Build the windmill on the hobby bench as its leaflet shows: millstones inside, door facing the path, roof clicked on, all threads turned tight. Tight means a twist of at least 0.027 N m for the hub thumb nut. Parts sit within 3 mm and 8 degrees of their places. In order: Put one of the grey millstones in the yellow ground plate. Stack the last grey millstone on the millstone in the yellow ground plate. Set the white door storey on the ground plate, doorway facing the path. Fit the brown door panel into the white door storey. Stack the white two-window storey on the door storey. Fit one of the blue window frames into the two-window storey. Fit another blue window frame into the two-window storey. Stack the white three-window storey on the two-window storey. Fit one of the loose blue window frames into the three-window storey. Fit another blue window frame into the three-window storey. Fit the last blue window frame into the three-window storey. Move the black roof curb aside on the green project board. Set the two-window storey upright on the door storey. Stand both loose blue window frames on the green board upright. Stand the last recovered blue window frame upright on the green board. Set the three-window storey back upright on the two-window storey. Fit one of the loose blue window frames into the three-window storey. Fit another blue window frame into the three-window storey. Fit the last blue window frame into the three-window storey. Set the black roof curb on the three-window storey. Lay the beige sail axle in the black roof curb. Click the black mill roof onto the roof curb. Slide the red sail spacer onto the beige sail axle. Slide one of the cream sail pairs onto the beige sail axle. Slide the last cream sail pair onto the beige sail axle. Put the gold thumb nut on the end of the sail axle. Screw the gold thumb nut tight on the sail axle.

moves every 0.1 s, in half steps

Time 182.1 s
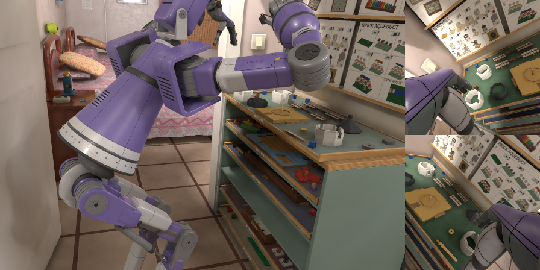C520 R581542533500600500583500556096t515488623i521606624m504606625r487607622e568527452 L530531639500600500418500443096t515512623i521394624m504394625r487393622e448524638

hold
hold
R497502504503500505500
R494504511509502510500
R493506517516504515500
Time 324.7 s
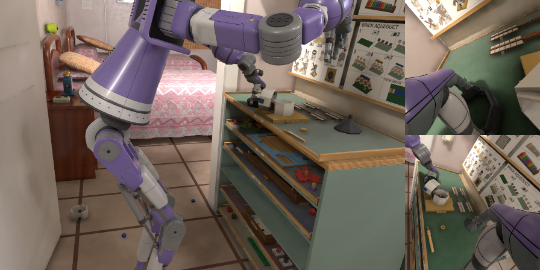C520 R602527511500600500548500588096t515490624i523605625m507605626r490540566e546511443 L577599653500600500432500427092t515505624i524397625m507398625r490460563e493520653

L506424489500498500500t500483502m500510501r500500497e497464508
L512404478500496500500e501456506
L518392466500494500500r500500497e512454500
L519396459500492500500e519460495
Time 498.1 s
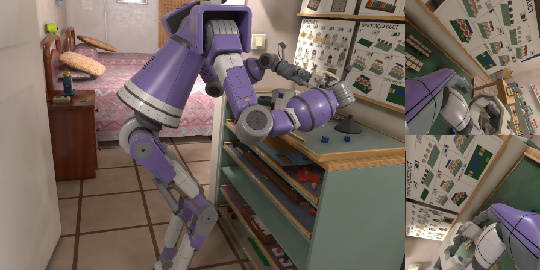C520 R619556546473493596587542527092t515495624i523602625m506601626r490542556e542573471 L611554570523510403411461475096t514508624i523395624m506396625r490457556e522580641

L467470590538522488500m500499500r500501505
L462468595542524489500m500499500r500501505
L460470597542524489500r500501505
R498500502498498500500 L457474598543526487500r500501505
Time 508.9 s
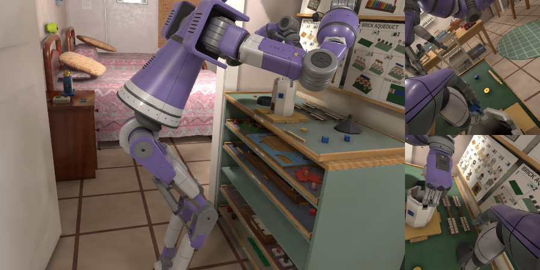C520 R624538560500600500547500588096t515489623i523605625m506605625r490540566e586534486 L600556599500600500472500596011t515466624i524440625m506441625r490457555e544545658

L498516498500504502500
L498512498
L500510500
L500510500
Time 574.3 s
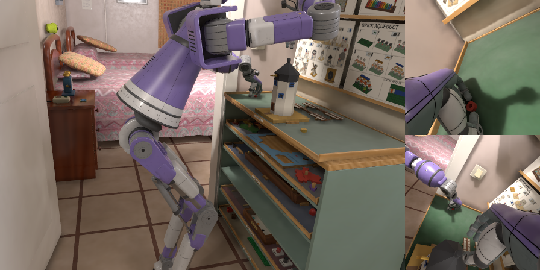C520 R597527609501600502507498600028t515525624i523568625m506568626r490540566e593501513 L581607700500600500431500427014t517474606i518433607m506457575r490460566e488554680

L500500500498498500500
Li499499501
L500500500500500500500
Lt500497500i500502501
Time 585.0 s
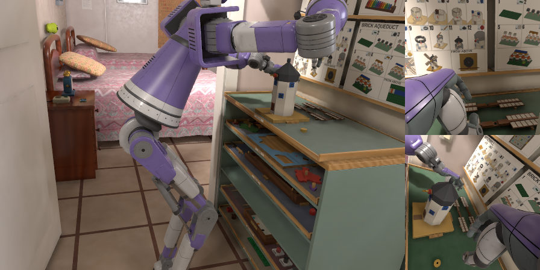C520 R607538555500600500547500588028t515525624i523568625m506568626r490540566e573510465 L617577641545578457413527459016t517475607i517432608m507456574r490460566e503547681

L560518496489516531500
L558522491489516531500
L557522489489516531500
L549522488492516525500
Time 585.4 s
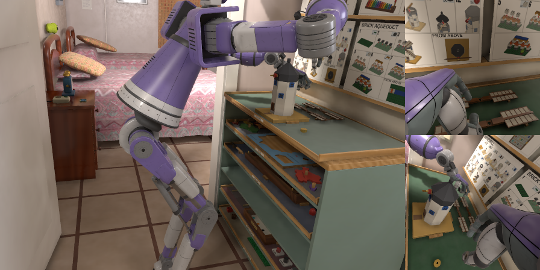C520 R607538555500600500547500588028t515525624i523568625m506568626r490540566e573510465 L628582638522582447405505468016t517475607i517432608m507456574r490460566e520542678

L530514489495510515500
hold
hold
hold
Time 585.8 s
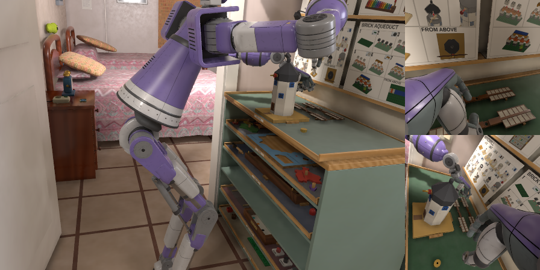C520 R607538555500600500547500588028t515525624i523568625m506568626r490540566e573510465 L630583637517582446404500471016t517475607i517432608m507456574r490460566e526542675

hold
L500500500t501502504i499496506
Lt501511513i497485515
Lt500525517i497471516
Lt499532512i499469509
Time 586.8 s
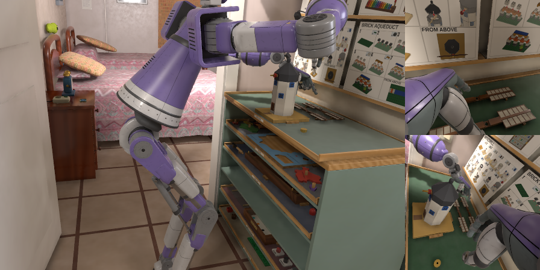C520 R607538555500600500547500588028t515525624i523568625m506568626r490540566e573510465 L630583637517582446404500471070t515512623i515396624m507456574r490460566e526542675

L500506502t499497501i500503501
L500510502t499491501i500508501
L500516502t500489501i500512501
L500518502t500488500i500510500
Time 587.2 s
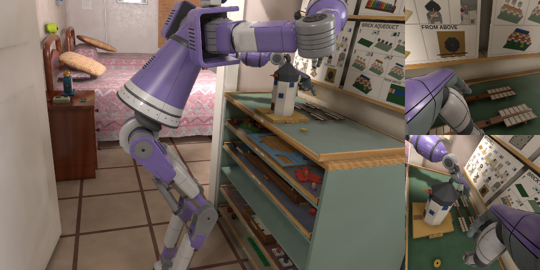C520 R607538555500600500547500588028t515525624i523568625m506568626r490540566e573510465 L630585638517582446404501471058t515504625i515405627m507456574r490460566e525542674

L499522504498500502500t500489500
L499524504t500488500i500506499
L499524504t500486500i500510500e500504498
L499522504t500488500i500511500e500502500
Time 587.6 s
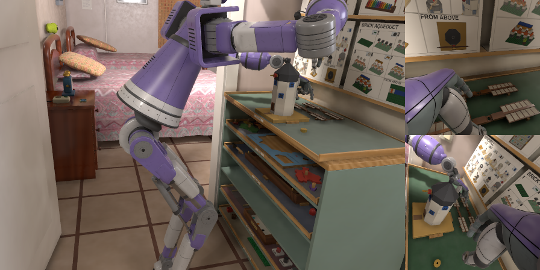C520 R607538555500600500547500588028t515525624i523568625m506568626r490540566e573510465 L630589638516582445404499471039t515490624i515415626m507456574r490460566e526544674

L500518502t500490500i500511500
L500516498t500491500i500512500
L501514496t500502500i500502500
L501514496t500497499i500506499m500500499r500500499
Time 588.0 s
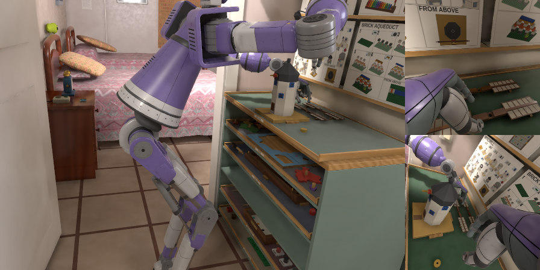C520 R607538555500600500547500588028t515525624i523568625m506568626r490540566e573510465 L630593638516582445404500471022t515479625i515428626m507456574r490460566e526545673

L503514494t500500499i500504500m500500501r500500501
L503512492t500496500r500500501
Lt500497500i500502500r500500501
L500502498
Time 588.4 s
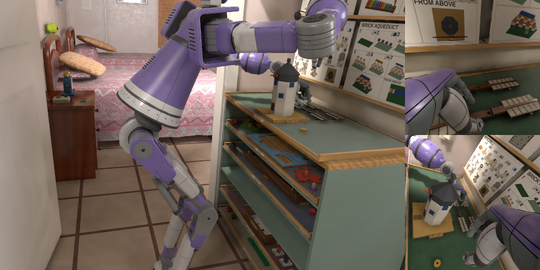C520 R607538555500600500547500588028t515525624i523568625m506568626r490540566e573510465 L631595637516582445404499471019t515478624i515431626m507456574r490460567e526546672

Li500503499r500500499
Lt500495499i500507498m500500497r500500497
L500502498t500497500i500502500m499500500r500500499
L502514490t500497501i500501501
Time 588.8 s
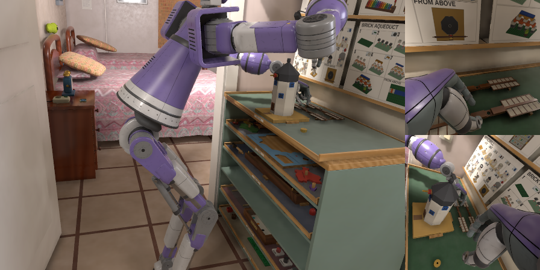C520 R607538555500600500547500588028t515525624i523568625m506568626r490540566e573510465 L631596637516582445404500471013t515474624i515435625m506456573r490460565e526546672

L505528483500502498500t500502501i500497501
L505532481t500497499i500504499m500500499
L505526483t500498500i500501500m501500500r500500501
L504514490t500495499i500504499r500500501
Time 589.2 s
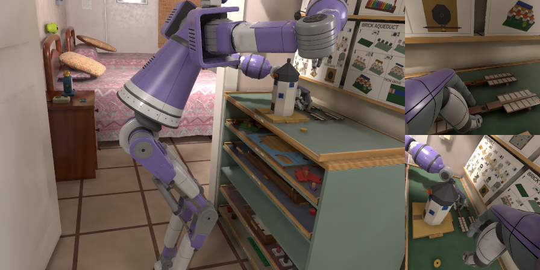C520 R607538555500600500547500588028t515525624i523568625m506568626r490540566e573510465 L632601633517582445404500472011t515472624i515435625m506456574r490460566e528549670

Lt501493499i501506499m500500498r500500498
L500502500t500501500i500499500m500500501r500501500
Li499497501r500500501
Lt499504501r500500501
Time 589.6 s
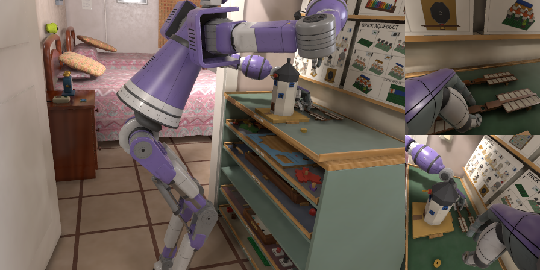C520 R607538555500600500547500588028t515525624i523568625m506568626r490540566e573510465 L632602633517582445404500472010t515471624i515436625m507456574r490460566e528550669

hold
Lt500496500i501504500
Lt500495500i501505500
Lt500495500
Lt500496500i500505500
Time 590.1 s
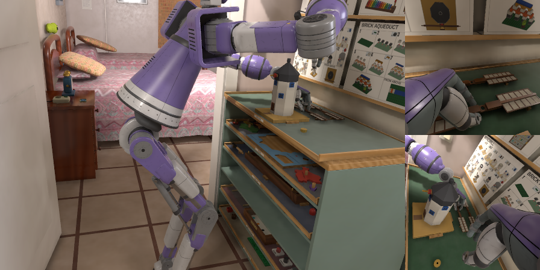C520 R607538555500600500547500588028t515525624i523568625m506568626r490540566e573510465 L632602633517582445404500472005t515468624i516439625m507456575r490460566e528550669

Lt500496500i500505500
Lt500501500i500501500
Lt500496499i501505498m500500499r500500499
Lt501491497i502509496m500500497r500500497
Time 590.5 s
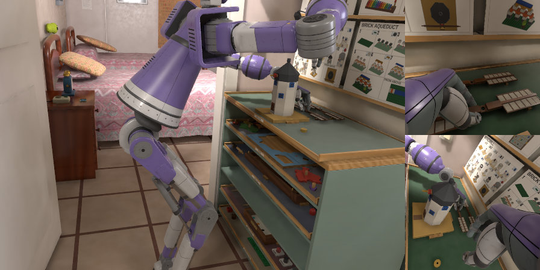C520 R607538555500600500547500588028t515525624i523568625m506568626r490540566e573510465 L632602633517582445404500472004t515468624i516441626m507456575r490460566e528550669

L500490500t501490497
L500470500t501489497m500500497r500500497
L500450500i501508498m500500497r500500497
L500438500m500500497
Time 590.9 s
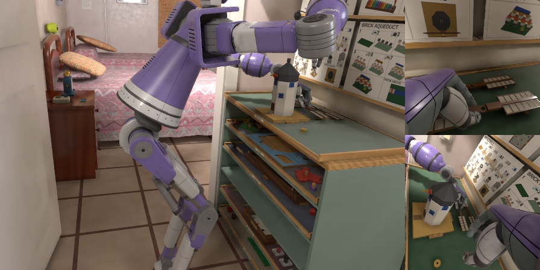C520 R607538555500600500547500588028t515525624i523568625m506568626r490540566e573510465 L632596633517582445404500472002t515466624i516441625m507456571r490460562e528548671

L496424501501502494500t501491497i501509497m500500497r500500497e490466521
L491406503501502484500e477464529
L485394504498502475500i501510497m500500497r500499497
L479394505497504471500
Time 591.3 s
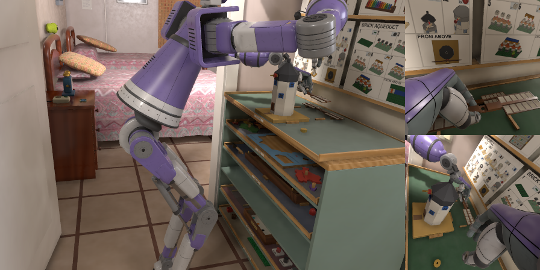C520 R607538555500600500547500588028t515525624i523568625m506568626r490540566e573510465 L630578633524580445404510472002t515466624i516442625m507456568r490460559e523541676

L475392504497506467500
L471394501496508463500m500500497r500499498
L466396498495510459500
L460398497493510454500e441480525
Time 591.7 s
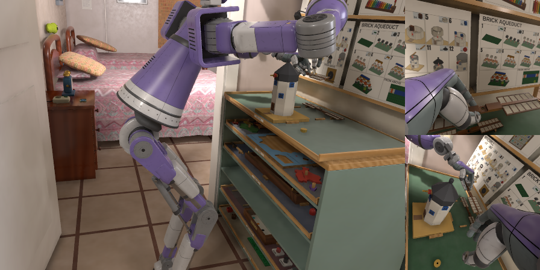C520 R607538555500600500547500588028t515525624i523568625m506568626r490540566e573510465 L625555634541570441409534477002t515466624i516442625m507456564r490458556e513538682

L452404494492510452500m500499498r500499499
L445412489490512450500
L440422484486510447500
L433432479483508446500
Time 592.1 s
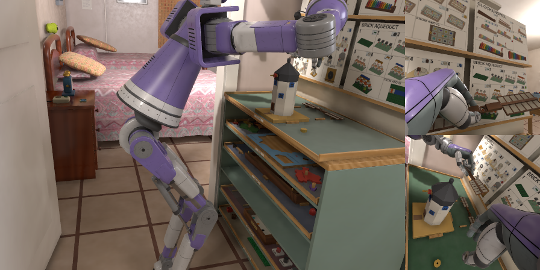C520 R607538555500600500547500588028t515525624i523568625m506568626r490540566e573510465 L615535632558548434425563479002t515466624i516442625m507455563r490457555e500537685

L428452472480508450500
L430472470481504456500
L430490468478498460500
L423506463476492462500e441622427
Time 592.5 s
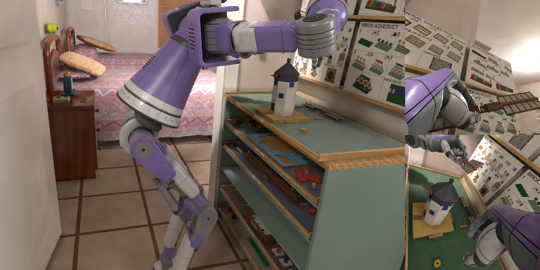C520 R607538555500600500547500588028t515525624i523568625m506568626r490540566e573510465 L600527626567518428448580471002t515466624i516442625m507455562r490457555e489555679

L420522458475486466500e434618410
L420538454475480469500e428606395
L426546455476476476500e427584393
L432558456479474480500e427564393
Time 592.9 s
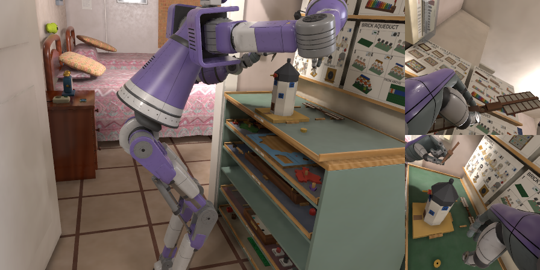C520 R607538555500600500547499588028t515525624i523568625m506568626r490540566e573510465 L584532617577491437471583452002t515466624i516442625m507455562r490457555e474577659

L436568457480472485500e430548397
L440574456482470487500e437532400
L445582454482466487500e447526402
L453588456484462485500
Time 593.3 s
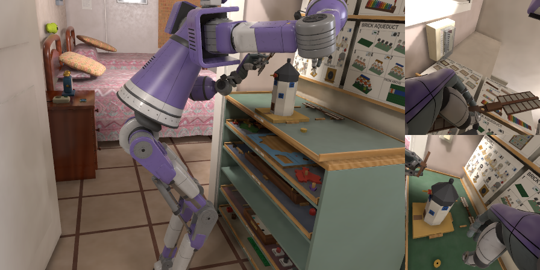C520 R607538555500600500547499588028t515525624i523568625m506568626r490540566e573510465 L571546610587475458493578437002t515466624i516442625m507455562r490457555e460584638

L462590461486464486500
L479580468490468484500
L500566478493474483500
L527538494496484487500
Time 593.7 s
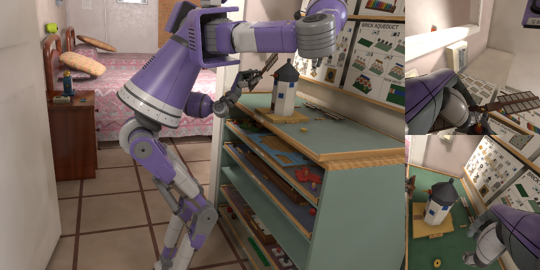C520 R607538555500600500547500588028t515525624i523568625m506568626r490540566e573510465 L566561605591462482517572433002t515466624i516442625m507455562r490457555e460589621

L544514505499494494500
L531502507
L512502504
R498500500
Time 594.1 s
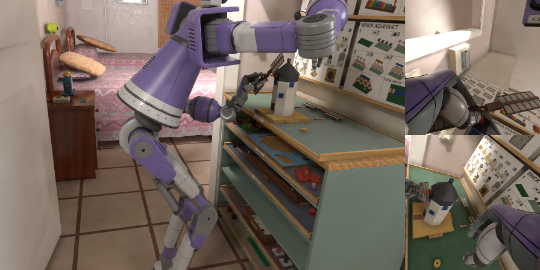C520 R607538555500600500547500588028t515525624i523568625m506568626r490540566e573510465 L572562606590459484521571433002t515466624i516442625m507455562r490457555e467592619

hold
L502500498498500500500
L510502502495500495500
L518502503491500492500
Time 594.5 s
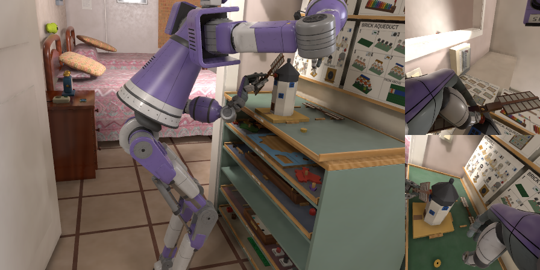C520 R607538555500600500547500588028t515525624i523568625m506568626r490540566e573510465 L573563606589458485522570432002t515466624i516442625m507455562r490457555e468592619

L517502505e524506500
L512500502e514502511
L508500503e512500516
L508500503e512500516
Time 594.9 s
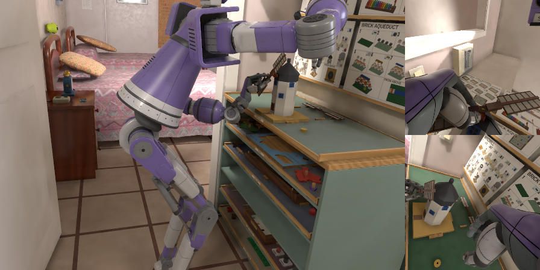C520 R607538555500600500547500588028t515525624i523568625m506568626r490540566e573510465 L576563607588455486523567430002t515466624i516442625m507455562r490457555e472593620

hold
hold
hold
L502498500500502500500
L504496501
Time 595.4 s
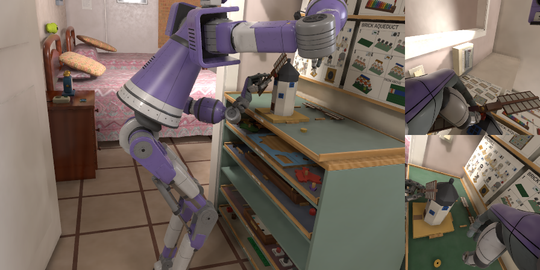C520 R607538555500600500547500588028t515525624i523568625m506568626r490540566e573510465 L576563607588455486523567430002t515466624i516442625m507455562r490457555e473593621

L504496503
L504496503
L504498501
L506500501
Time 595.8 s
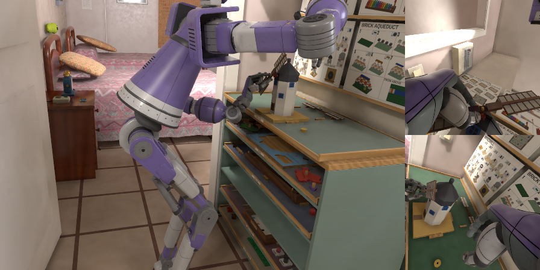C520 R607538555500600500547500588028t515525624i523568625m506568626r490540566e573510465 L577562607588455486523567430002t515466624i516442625m507455562r490457555e474593621

L504502501
L502502500
L502504500
L502504500
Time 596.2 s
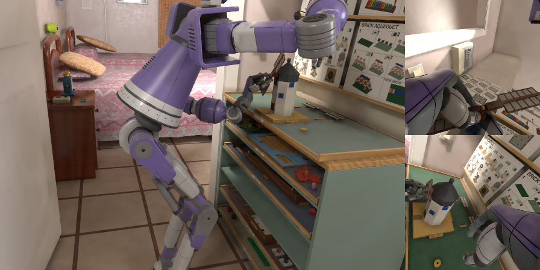C520 R607538555500600500547500588028t515525624i523568625m506568626r490540566e573510465 L578562607588455486523567430002t515466624i516442625m507455562r490457555e475593621

L502502500
L504498501
L506498501
L508500501
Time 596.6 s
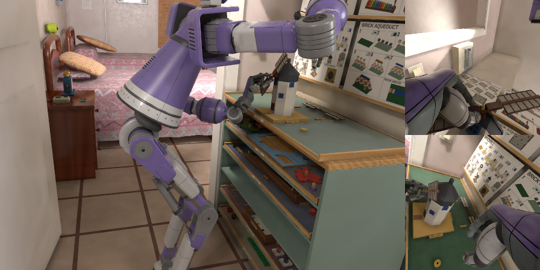C520 R607538555500600500547500588028t515525624i523568625m506568626r490540566e573510465 L579562607588455486523567430002t515466624i516442625m507455562r490457555e475593621

L508500501
hold
hold
hold
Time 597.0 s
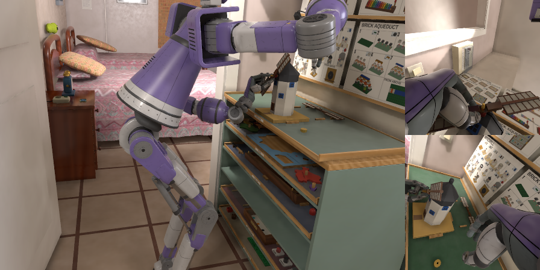C520 R607538555500600500547500588028t515525624i523568625m506568626r490540566e573510465 L580562608588455486523567430002t515466624i516442625m507455562r490457555e476593621

R494490489500486500500 Lt501496499i501505498
R484480475500472500500 Lt501500500i500501500
R475466455500460500500 Lt500501500i500499500
R465456442500452502500 Lt500501500i500498500
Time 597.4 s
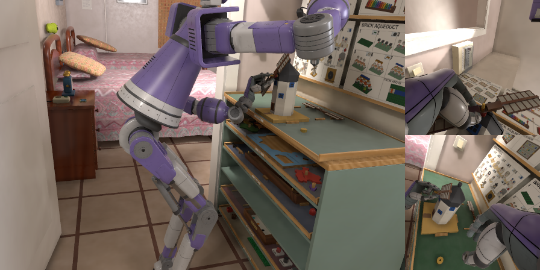C520 R604534550501600500532500595028t515525624i523568625m506568626r490540566e571510462 L580562608588455486523567430004t515467624i516441626m507455562r490457555e476593621

R460450435500450502500 Lt500502500i500498500
R462450437500450502500 Lt500503500i500497500
R470460450500454500500 Lt500508500i499492500m500501504r500501504
R478472464498462500500 L496500499t500506500r500501505
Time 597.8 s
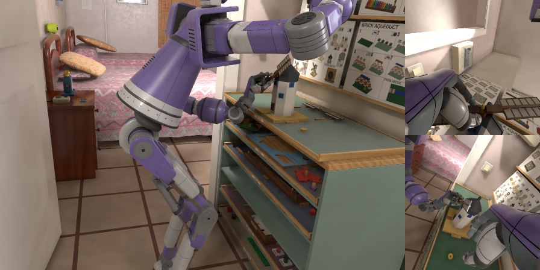C520 R596524538501600501497499600028t515525624i523568625m506568626r490540566e566510458 L580562608588455486523567430010t515471624i516437626m507455563r490457556e476593621

R489486480498478502500 L481500495m499501508r500501505
L463500490m499500505r500501506
L452500486r500501505
L453496488500502502500m500500502r500501504
